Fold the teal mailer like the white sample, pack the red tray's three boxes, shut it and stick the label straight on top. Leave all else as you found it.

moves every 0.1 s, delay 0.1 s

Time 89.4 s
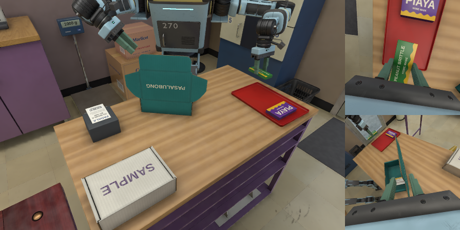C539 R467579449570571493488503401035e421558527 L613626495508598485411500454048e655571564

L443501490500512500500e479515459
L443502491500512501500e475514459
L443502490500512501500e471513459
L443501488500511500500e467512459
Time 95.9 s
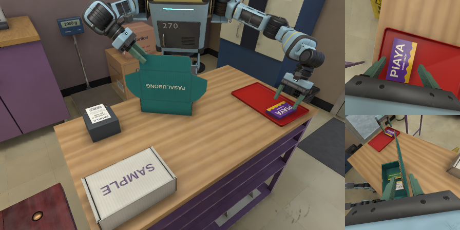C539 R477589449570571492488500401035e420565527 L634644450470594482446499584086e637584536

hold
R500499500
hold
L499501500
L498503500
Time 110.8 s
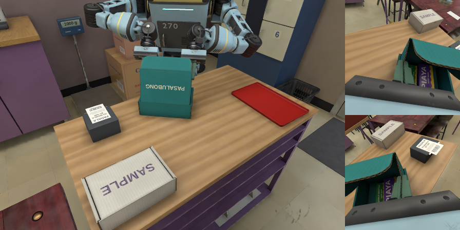C539 R470616467487561422401501517002e405569535 L525616458492562422401499510002e602601519

R501519520480500504500e504526501 L504518519479501504500
R501518517482499504500e505524501 L504517518481502503500
R500516514485499504500e506520500 L504514514484502501500
R499513511488498504500 L503512511487503500514
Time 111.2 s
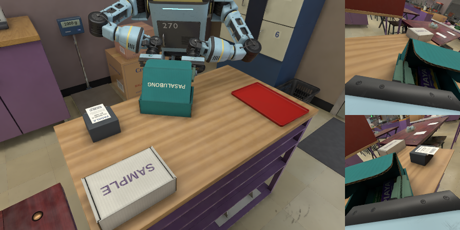C539 R472623475485534407402503518002e407580535 L526623466490535407401497510002e607611527

R499508506494499503500 L502507506492502500500
hold
hold
L501501500
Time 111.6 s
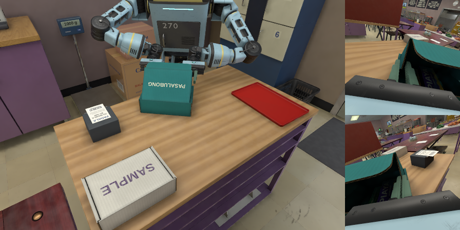C539 R471627478485523404401502515002e408584535 L526626470488522403401499513016e610614531

L501500505
R500501500500500500500 L502498511
L503495519
L506494525e508500505
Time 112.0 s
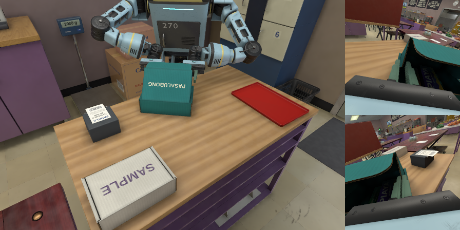C539 R471627478485523404401501515002e408584535 L527625472488522403401499512016e610615531

L524495515502503497500e528488508
L542496499504506494500e550472513
L539489487507512488500e552456510
L523480483511518482500e539445501
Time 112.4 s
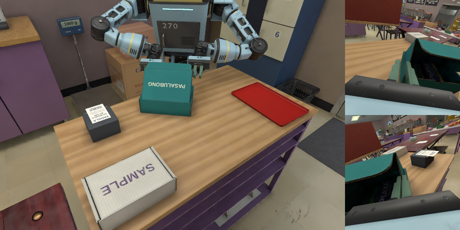C539 R471627478486522404401501515002e408584535 L537623478484526405401503517016e622610535

L508474483513520480500
L499472484513520480500
L493472485513520480500
L491473486513521479500
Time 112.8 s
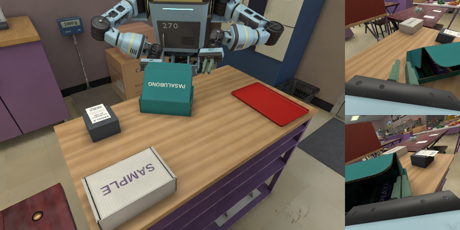C539 R472627478486522404401501515002e408584535 L542613471470548418414523545016e634588534

L485475489514521479540
L475479495514522478540
L463485502514523477540
L454492508514523477540
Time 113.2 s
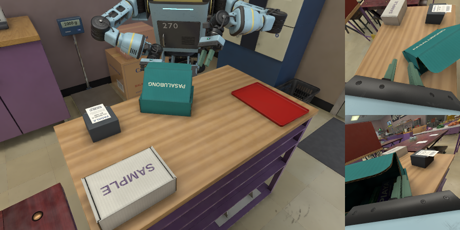C539 R472627478486522404401501515002e408584535 L536602466466573440442534574037e626571524

L448496512514522478528e435473469
L447498514514521478500
L447499514513521479500
L446504513512520480500
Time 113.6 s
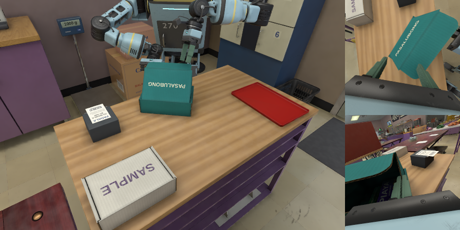C539 R472627478486522404401501515002e408584535 L514599470478592468481529594080e599560510

L451508511510517483500
L462511508507511488500
L476510504504506493500
L489506501
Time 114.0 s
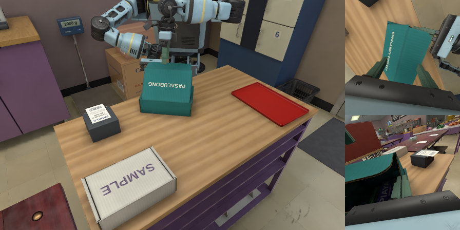C539 R472627478486522404401501515002e408584535 L494602475496599486511514598080e568557508

L498502500500501500500
hold
hold
L497507497
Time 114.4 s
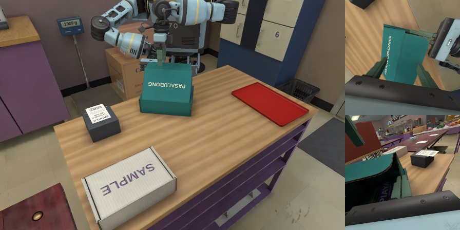C539 R472627478486522404401501515002e408584535 L491604475498599488514512598080e564558508

R499500500500500500514 L495513495500499500500
L496515496
R500499501 L498511498e498503500
R502498505 L499508500
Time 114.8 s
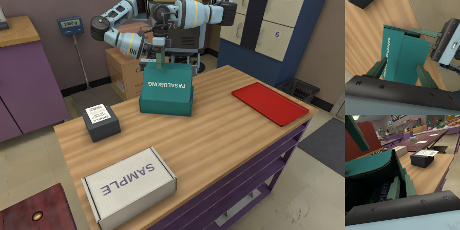C539 R471627478486522404401501515016e408584535 L490608474499599488513512598080e562560508

R503497511
R504495521 L500503500
R500494526502499501500e496498502
R480496519510492503500e467477518 L500502500
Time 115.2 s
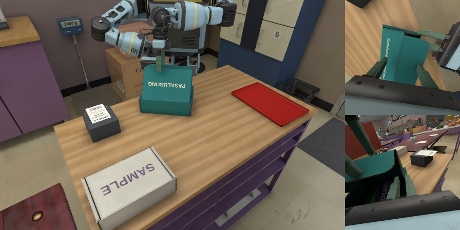C539 R472625483486522404401501515016e408585535 L490610474498599488513512598080e562560508

R460499509519484506500e440456540 L500502500
R457501499524481506500e438455552 L499502500
R467502491525480506500e455463548 L499502500
R481502483523481505500e477467529 L500502499
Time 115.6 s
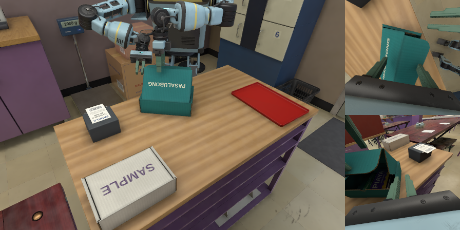C539 R460625488501544410400493495016e389571549 L490610474499599488513512598080e562561508

R492502479521483504500
R496502477520484504500
R497502479517486504500 L500502499
R498502481515487504500
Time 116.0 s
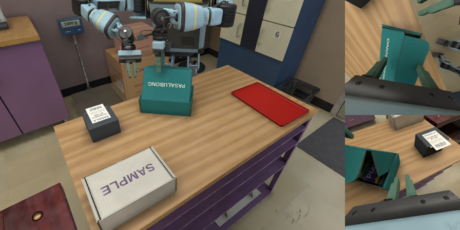C539 R454626480517571432406491467016e384557555 L490611474498599488513512598080e562561508

R498503482514488504500
R497502481513489503500e517490484 L500501499
R497503480510486502500e509510487
R498504478507483500500e504523489 L500502499
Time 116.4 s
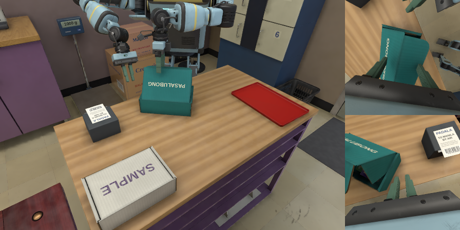C539 R452627471523584451414494450016e392547549 L490611474498599488513512598080e562561508

R497505477506482499500e506529488
R498505476504481498500e507536487 L500501499
R499506473499478495500e509543487 L500501499
R498506470495475492500e514548487
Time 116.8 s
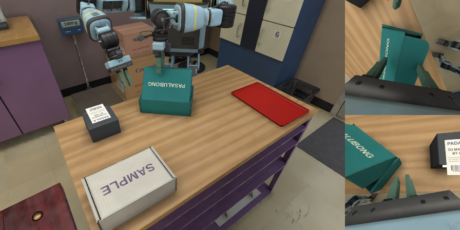C539 R452629461535587467430501429016e395559543 L490612474498599488513512598080e562562508

R506509471493476491500 L500503499
R516511473493480492500
R525510474494483494500
R533511478496487495500 L500501499
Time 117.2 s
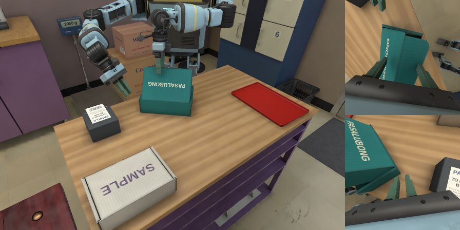C539 R455632449556579476458503409016e405576536 L490612473499599488513512598080e562562508

R539513483497491496500 L500502499
R532512491497495498500
R519510498498498500500 L500503499
R510508503 L500506497
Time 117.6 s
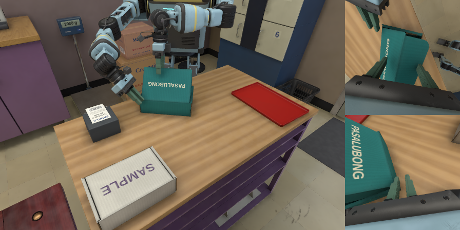C539 R470637442564574482473501404016e424583528 L490612473498599488513512598080e562562508

R508507505500500500500 L500509495
R505505503 L499511494
L499513493
L499513493
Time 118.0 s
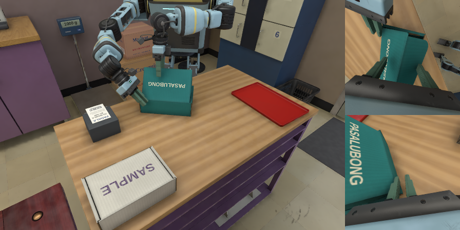C539 R473639444564574482473500404015e423584528 L490615472499599488513512598080e561564508

L499513493
L499517496
R502502501 L500523500
L500523503498500501500
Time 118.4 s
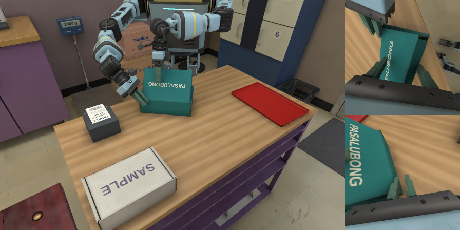C539 R474639444564574482473500404015e423585528 L489621469499599489513511598080e560567508

L500521504496500501500e506507499
L500516504496500501500e506504499
L500513504497500501505e505504499
L501512504502500500500
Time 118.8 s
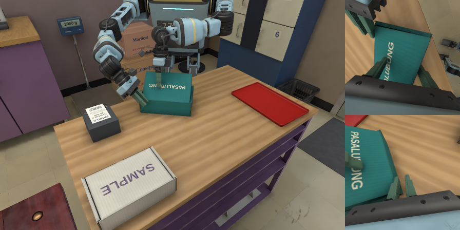C539 R474639444564574482473500404015e423584528 L489629471498599485513515598080e562570508

L501511503506500499500
L501510503506500499500
L500508501
hold
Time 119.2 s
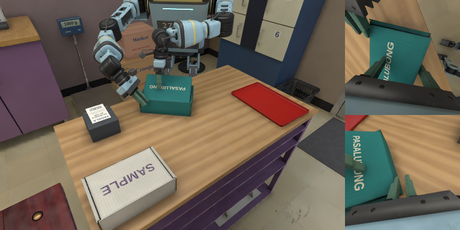C539 R474639444564574482473500404015e423585528 L490631473498599488513513598085e562572508

hold
L500504505504500499526
L500504510507499499500
L500506510507499499500
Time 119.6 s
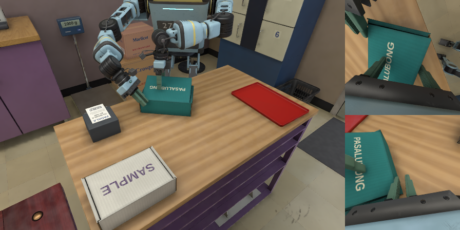C539 R474639444564574482473500404015e423585528 L490632474499599490513510599092e561572508

L500506507507500499500
L500508505507500499500
L500508504508500499500
L500510503507500499500
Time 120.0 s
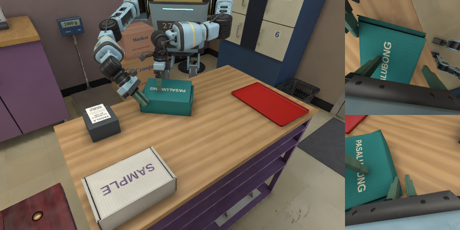C539 R474640444564574482473500404016e423585528 L490634476500600498512502599110e560574509

L500512502
L500509502
L500506502502500500500
hold
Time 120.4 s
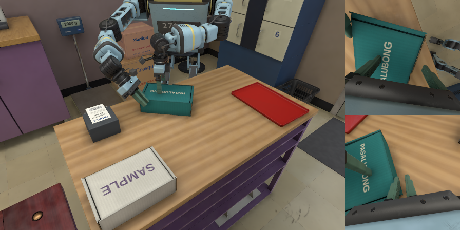C539 R474640444564574482473500404016e423585528 L490636477501600503512497599110e558576509

hold
R494492497498499502500 L501495501
R487482493496497504500 L502484500503498500460
R475473491492495508500e490479500 L509475495502488500460
R466472492488494511500e481476504 L517473489500478500460e514484496
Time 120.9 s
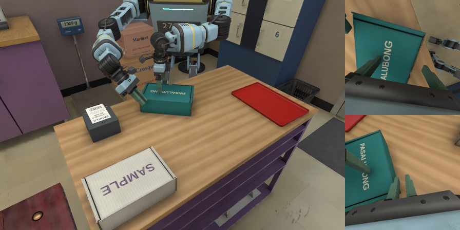C539 R471636442563576481475496403016e422582528 L490633477501600504511496599106e558574509

R456477496486492514500 L522481486500473499460e518487497
R452485499484491516512 L523490485500471499460e517493497
R449491501482491516500 L524497484500470499472e519498498
R449493502480491515500 L523496484499470500500e519498498
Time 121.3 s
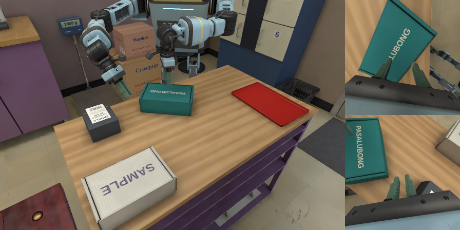C539 R454627440550582471489473404017e412574531 L499625471500600504474496596049e565570507

R449495503478491512500 L523496484499470500500e516498498
R449496503475491509500 L524496484499470499500e515497499
R450499502473491506500 L524497484499470499500
R454501502472491505500 L523497484499470499500
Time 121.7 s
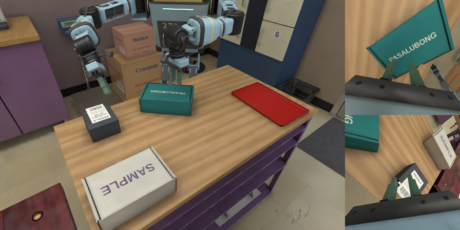C539 R432624441541577450509443419028e394573544 L509624465499600502434498575035e573568507

R461507502473491504500 L523497484499471499500
R469511502475492504500 L522497486499473499500
R480514501481494503500 L516498489499480500500
R492513500487496502500 L510498493499487500500
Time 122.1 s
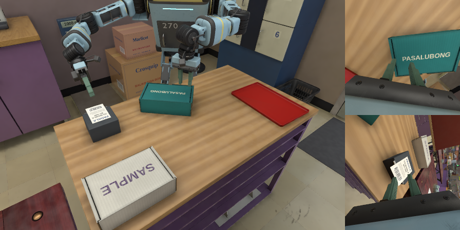C539 R415626442545555430522417449028e385585557 L519622458500600501409500541035e578568507

R499508499493498501500 L505499497500494500500
hold
R501500500
hold
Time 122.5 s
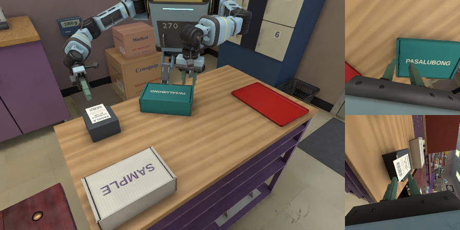C539 R413630441547547425525412461028e386592559 L522622456500600500404500529035e580568507

L500501500
hold
hold
L500501500
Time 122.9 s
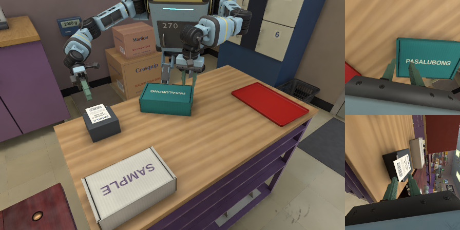C539 R413630442547547425525412460028e386592559 L522622456500600500404500530035e580568507

hold
hold
hold
R502505498498500499500
R504510497495500497500
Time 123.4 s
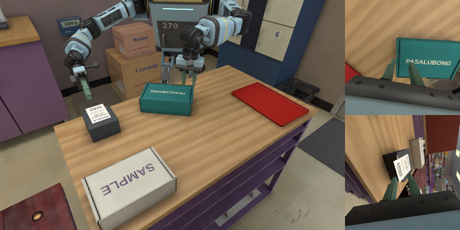C539 R413630442547547425525412460028e386592559 L522622456500600500404500530035e580568507

R507515494493500496500
R508516491492500495500
R510513489494500496500
R508508488
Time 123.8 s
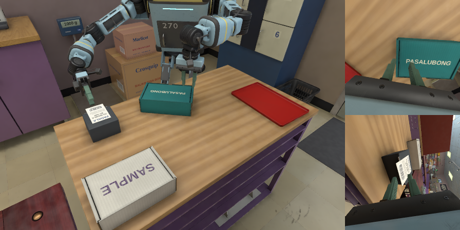C539 R416635439550537421520407469028e390600558 L522622456500600500404500530035e580568507

R506503490
R504501494500501500472
R502499497
R500497499
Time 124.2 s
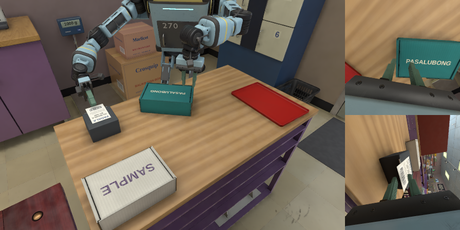C539 R419637435550534420518406471024e395603555 L522622456500600500404500530035e580568507

R499496500
R499497500
R499499501
R499498501
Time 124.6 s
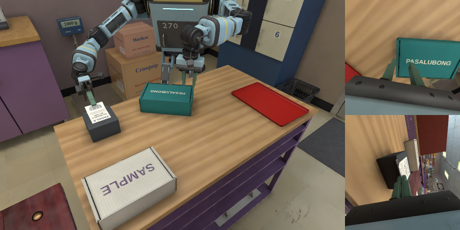C539 R419636434550534420518406471000e395603554 L522622456500600500404500530035e580568507

R499494501
R498487502
R498470502502500502500
R501455502504500503500
